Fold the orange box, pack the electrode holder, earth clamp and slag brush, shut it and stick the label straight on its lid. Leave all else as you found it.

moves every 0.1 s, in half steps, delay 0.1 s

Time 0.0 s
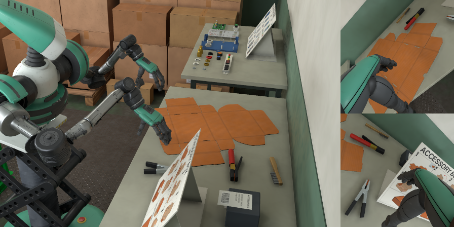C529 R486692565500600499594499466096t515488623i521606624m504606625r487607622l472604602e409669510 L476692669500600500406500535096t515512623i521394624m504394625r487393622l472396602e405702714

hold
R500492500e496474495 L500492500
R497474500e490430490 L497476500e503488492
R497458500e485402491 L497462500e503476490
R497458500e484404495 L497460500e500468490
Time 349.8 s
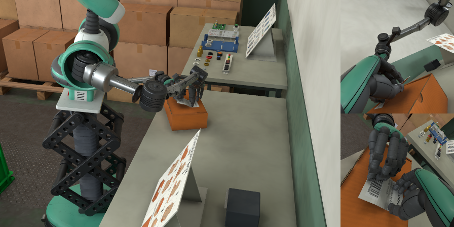C529 R529717682501600501500499600031t515524624i521571625m504569625r488570621l473573609e485664589 L510712683535551421472586543000t515462625i522447625m504449623r488452621l472449610e407717739

L502496507t501501500i500498500m500497500r500497500l500497500
Rt499500501i501503502 L503498510t501502499i500497500m500497500r500497500l500497500
Ri501503501m499508503 L503498510t501505499i500494500m500494501r500492500l500495500
Ri501502501m499508503 L503498510t501507499i500492500m500492501r500487501l500488500
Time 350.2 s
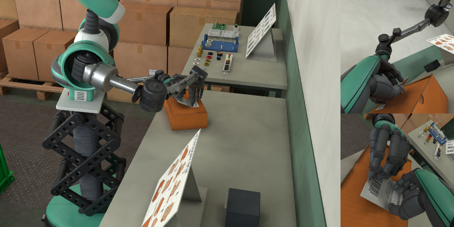C529 R529716682501600501500499600031t516525625i521571626m504569626r488570621l473573609e485664589 L509711684535551422473586543007t514466625i522443625m504445623r488448621l472445610e407717739

R503526500t498499500 L501498508t502507499m500492501l500490500
R503526500 L495500506m500495501r500492501
R503526500498500503500 L489502504t502503500i499498500l501497500
Ri500500499m500508503 L486504502t500500501m500499501
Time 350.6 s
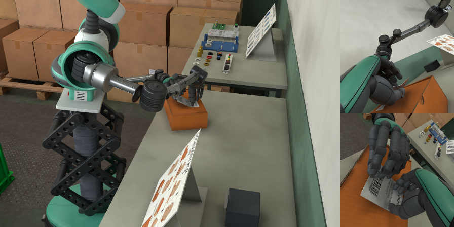C529 R529716682501600501500499600031t514524625i522572626m504570626r488570621l473573609e485664589 L508711684535551422473586543021t516472624i522437625m504437625r488436622l472435610e405717740

Rt500499500 L487506500t499498500
Ri500499500 L487506500t499497500
Ri500499500m500508503 L486504502
Rt500499500i499498500 L486504502
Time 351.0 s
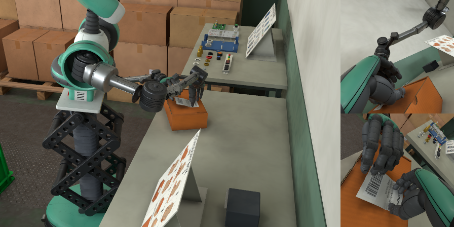C529 R529717682501600501500499600032t514524624i522571626m504570625r488570621l473573609e485664589 L504711684535551422472586543019t515470624i521436625m504436625r488436622l473434610e401716739

L486504499
Rt501499500m500509503 L481502498
L476496502
Ri500498499 L467482510
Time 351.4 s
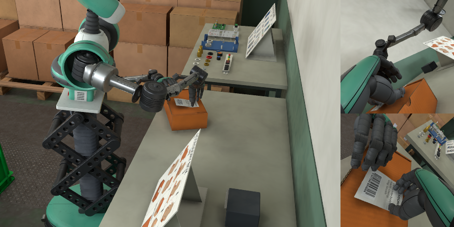C529 R529717682501600502500498600031t515524624i521571626m504570625r488570621l473573609e485664589 L499711683535551422473586543019t515470624i521436625m504436625r488436622l473434610e396715739

L463464525
Rm500509503 L469448547500496503500
R501526498 L483440571504490505500
Ri500501500 L504450589509476512500
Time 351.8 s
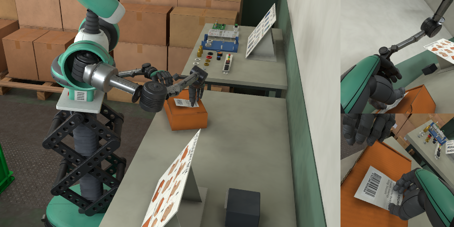C529 R529717682501600501500499600030t515524624i521569625m504570625r488570621l473573609e485664589 L492701692537553424470585544019t515470624i521436625m504436625r488436622l473434610e388711744

L522464600515464517500
L532474606518456519500
Rt501498500 L537478606520452520500
L538482608519450522500
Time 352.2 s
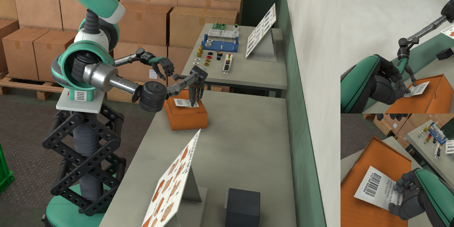C529 R529717682501600501500499600031t515524624i521570625m504570625r488570621l473573609e485664589 L497695713549566443447574541019t515470624i521436625m504436625r488436622l473434610e383706752

Rt501498501i500500501 L541484607520450520500
Rt501502500m500502501 L543484609520450520500
Rt501508499i500497500m500499500 L545484608521450521500
Rt501513497i500494498m500497499 L544482607521450521500
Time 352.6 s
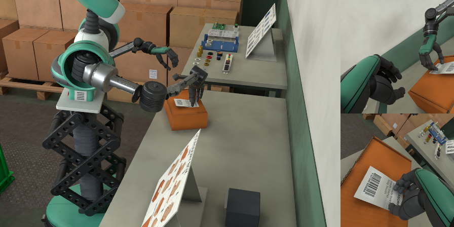C529 R529717682501600501500499600030t515525624i521570625m504570625r488570621l473573609e485664589 L504691735553580471425560529019t515470624i521436625m504436625r488436622l473434610e386702761

Rt501510498i500496499m500497500 L540484599520452520500
Rt500504499 L526490565513468513500
Rt500496501i500499501m500500501
R500524493t499489502i500503501m500503502 L505502506502496501500
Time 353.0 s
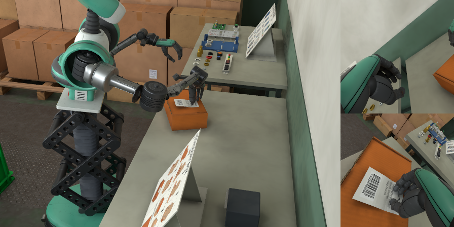C529 R529717682501600502500498600019t516533622i521567624m504567624r488570621l473573609e485664589 L509689749549586491415550516019t515470624i521436625m504436625r488436622l473434610e393702766

R502526494t499489502i500504501m500504502
Rt499489502i500504501
Rt499489502m500504502
Rt499489503i500504502
R501528496t499488502m500504503
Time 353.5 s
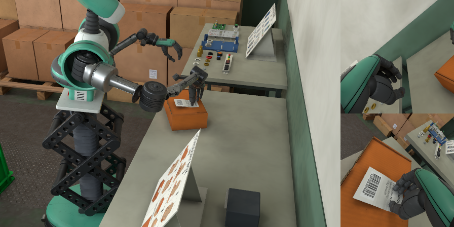C529 R529717682501600502500498600025t515529623i521568625m504569624r488570621l473573609e485664589 L509688749549587491415550515019t515470624i521436625m504436625r488436622l473434610e393702766

Rt499488502i500505502 L508506503
R501528496t499488501 L509506502
Rt499489501i501505501m500504502
Ri501506501m500505502 L506504502
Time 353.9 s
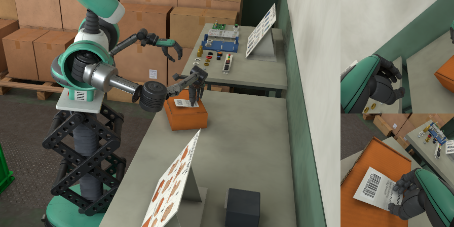C529 R529717682501600502500498600031t515522624i521568626m504569625r488570621l473573609e485664589 L509689749549587491415550515019t515470624i521436625m504436625r488436622l473434610e393702766

hold
Rt499494501
R501528498t499495501 L509508492504510505500
Rt499496501 L514516468509528512500
R501528498t500497501i501506500 L519520452514542518500
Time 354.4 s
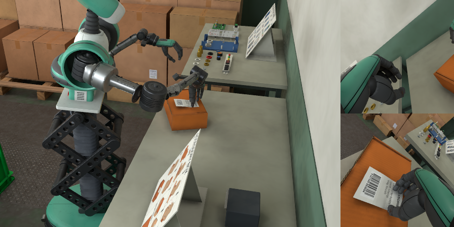C529 R529717682501600501500499600036t514518625i521569626m504570625r488570621l473573609e485664589 L509689748547588491415548520019t515470624i521436625m504436625r488436622l473434610e395700770

Rt500501500 L520522447515546519500
Rt500502500i500506500 L520522447517548521500
Rt500503499i500503500 L520524445517548521500
R501526498t501504500m499505503 L520524445517548521500e585446548
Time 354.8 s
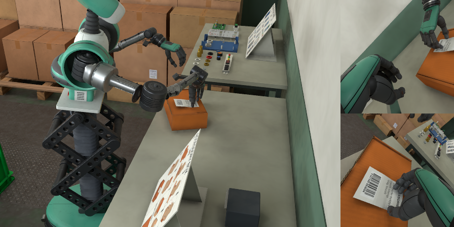C529 R529717682501600501500499600038t514519625i522573625m504570625r488570621l473573609e485664589 L511694736531594489421532552019t515470624i521436625m504436625r488436622l473434610e409689783

Rt501505500i500501501 L520524445514546521500e590452531
Rt501506500 L520522445514546521500e595464515
Rt501507499i499499501 L519522446515546519500e600486494
Ri499499500 L518528443515548519500
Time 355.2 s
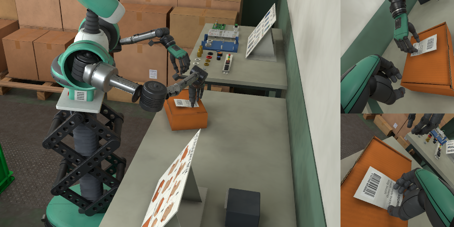C529 R529717682501600501500499600036t514520625i521573626m504570625r488570621l473573609e485664589 L513698725513599493439514578019t515470624i521436625m504436625r488436622l473434610e428682787

Rt501507499 L520534442514548521500
Rt501506499i500498500 L517542452512538517500
Rt501505499 L511556473508522509500
Rt501505499i500497500 L505562491503510502500
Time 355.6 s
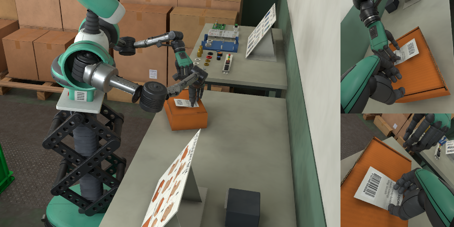C529 R529717682501600502500498600033t515523625i521572626m504570625r488570621l473573609e485664589 L515706714500600502464498593019t515470624i521436625m504436625r488436622l473434610e444686779

Ri500497499m500505502 L504558501
Rt500499500i500497499 L505550504
Rt499497500 L506542502
Rt499497501i500497500 L504528501
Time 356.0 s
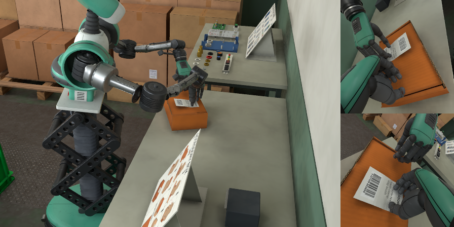C529 R529717682501600502500498600028t516527624i521571625m504569625r488570621l473573609e485665589 L515716714500600502466498594019t515470624i521436625m504436625r488436622l473434610e441689778

Rt499496501m500507503 L504514501
Rt499496501i500497500
Rt499495501i500496500 L505512504500500503500m500498501
R502528497t499494501 Li501499501
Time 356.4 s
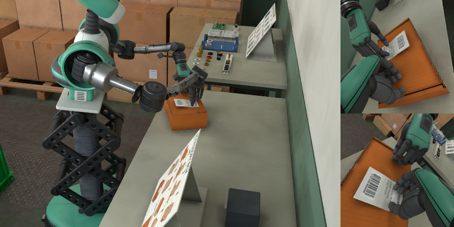C529 R529717682501600502500498600028t516527624i521571625m504569625r488570621l473573609e485664589 L516718714500600502466499594018t515470624i521437625m504437625r488436622l473434610e441689778

hold
R502522497t499494501m501508503 Li501498501
R502514497t499493501
R495510496i499495499 Lm500497501
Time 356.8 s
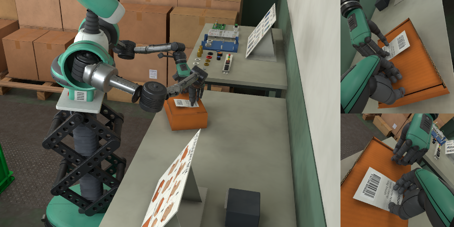C529 R529717682501600502500498600031t515524624i521570626m504569625r488570621l473573609e485664589 L516718714500600501466499594018t515470624i521438625m504437625r488436622l473434610e441689778

R481510498i500498499 Li500497501
R472510501t500501500i500502500
R469510501t500503499
R470510500t500504500m500503502 Lm500497502
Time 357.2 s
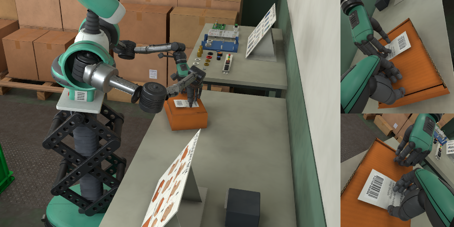C529 R525716681501600501500499600036t514520625i521568625m504573626r488570621l473573609e484664586 L516718714500600501466499594018t515470624i521438625m504437625r488436622l473434610e441689778

R469510501t501505499i500501500 Lt500500501i500496502
R467510500i500501500m500501501 Lm500496502
R467510500m500500501 L502512504
R470508500t501500500m500499500 Li499495501
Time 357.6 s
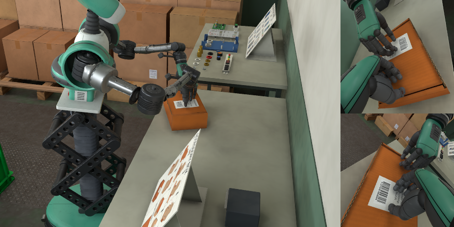C529 R519716681501600501500499600032t515524624i521570625m504574627r488570621l473573609e483664583 L516717714500600501466499594018t515470625i521438626m504437625r488436622l473434610e441689778

R470508500t500499500 Li499495501
R470508500m501499499 Li499494500
R472508501 Lt500500499
R479506501m501499500
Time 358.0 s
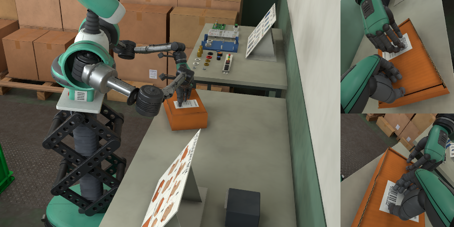C529 R512717680501600500500500600032t515524624i521570625m504571626r488570621l473573609e481665580 L516717714500600501467499594019t515470625i520436625m504436625r488436622l473434610e441689778

R489504501
Li501497501
hold
Rm499500500
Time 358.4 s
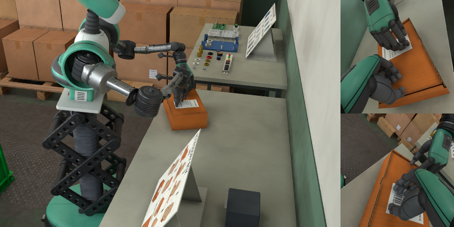C529 R510717680500600500500500600031t515524624i521570625m505570626r488570621l473573609e481665580 L516717714500600501467499594019t515470624i521436625m504436625r488436622l473434610e441689778

R503506502 Lm499496502
R503510502
hold
R504510501 Li501498501
R504512501
hold
R512512501
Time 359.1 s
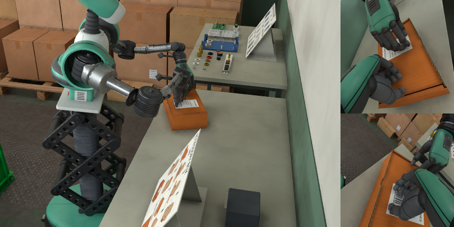C529 R510717681500600501500499600031t515524624i521569625m504569625r488570621l473573609e481665580 L516717714500600501466499594019t515470624i521435626m504436625r488436622l473434610e441689778

R523512503 Li500499501
R536512505m500502502
R541512506t500500501m500503502
R541514506 Lm500497501
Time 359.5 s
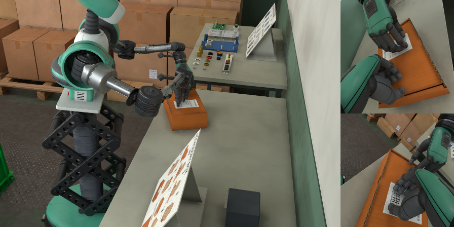C529 R514717681500600501499499600030t515524624i521569625m504568624r488570621l473573609e482665582 L516717714500600501466499594019t515470624i521436626m504436626r488436622l473434610e441689778

R541514506t499500501i500502501m500505502 Li500499500
R541514506t497500500
R542514507t496500500m500505502 Lm501498501
R535514507t496500500m499505502
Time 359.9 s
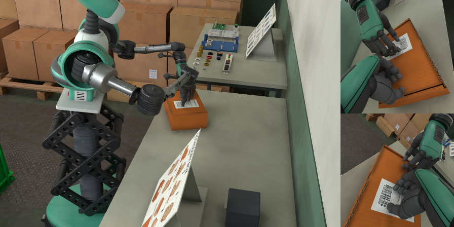C529 R520717683500600500500500600030t516524625i521570626m504569625r488570621l473573609e484666586 L516717714500600501466499594019t515470624i521436626m504435625r488436622l473434610e441689778

Rm499505502
R512516501m499505502 Lm500498501
Li501500500
Rt497499499m499505502 Lm500499501
R507508500t497495499i499506500m499510502r500504500l500504500 L502504504t500506501i501493500m500492501r500494500l500494500
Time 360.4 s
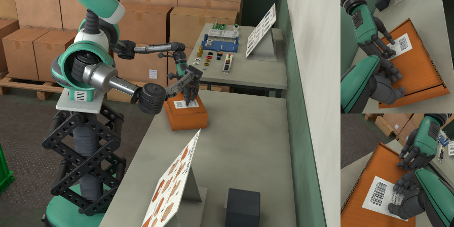C529 R523717683500600501500499600031t515524625i521570626m504569625r488570621l473573609e484666587 L516717713500600501466499594019t515470624i521436626m504436625r488436622l473434610e441689778

R507498500t497488499i499513499m499517501r500510500l500508500 L502488504t500512500i500486499m500485500r500490500l500489500
R506478499t501489500i499515499m500519501r500510500l500508500 L502462507500498500500t500516500i500480499m500483500r500486500l500487500
R503452500500502500500t502494500i500507499m500516500l500506500 L501436511497492498500i499489500m500486499r500489500l500489499
R501440486504510498500i501500500m501501499 L496432525493482492500m500496499r500493499l500493499
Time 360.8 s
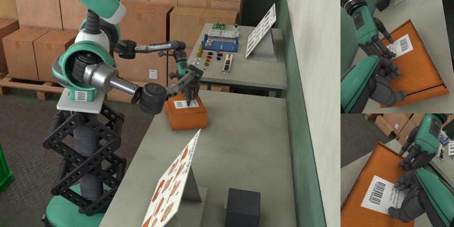C529 R524714683500600500500500600056t513514624i520583625m503586626r488580621l473581609e485664587 L516712714500600501465499594047t515482624i522420625m504421626r488424622l473422610e442687779

R496446462508522496500m500493499e475474438 L493448542489468489500i499501500
R495462438512532494500e457478411 L488468554485456483500m500503500
R493472427515538494500i500499500m500495500 L488474559483454482500i500501500
R493482424515540494500 L486476557485454481500e398474530
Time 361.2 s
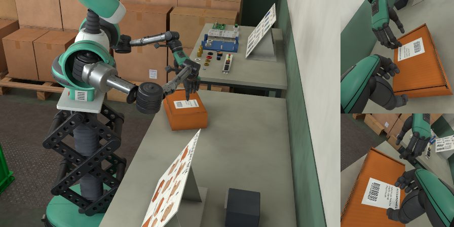C529 R523703674504600507516493598053t515513624i521581625m504582625r488581621l473583609e477660571 L514702722510599494444511582052t515487624i521419625m504419625r488420621l473417609e426680788

R495480425516542492500 L490476555485454481500e404498507
R495480425516542492500 L490478555485454481500e409530483
R493484424515540494500 L489480557483454482500
R493484424515540494500 L489480560483454482500
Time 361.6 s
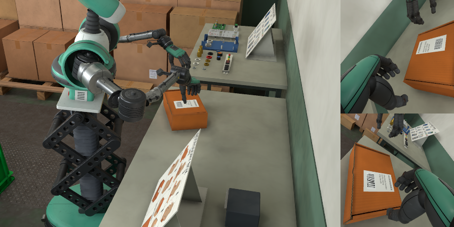C529 R521699658513598516544479588052t515513624i521581625m504581625r488581621l473583609e461657555 L512696733527596489424529558052t515487624i521420625m504420625r488419621l473417609e407684786

R492482425515540494500 L490480558483454482500
R493480427516540492500 L489478557486454482500
R493482427518540493500 L489478557486452482500
R494486442514532495500 L493484545488462486500
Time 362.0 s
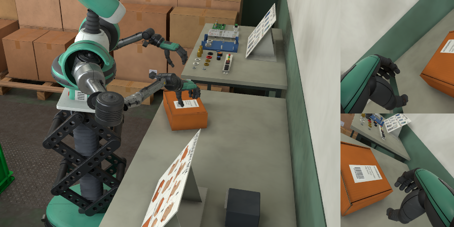C529 R520694642524594523565467569052t515513624i521581625m504581625r488581621l473583609e442653545 L510691744544589489415545528052t515487624i521420625m504420625r488419621l473417609e394695774

R499494472 L497496523493480492500
R504500495500504500500
L505506504
hold
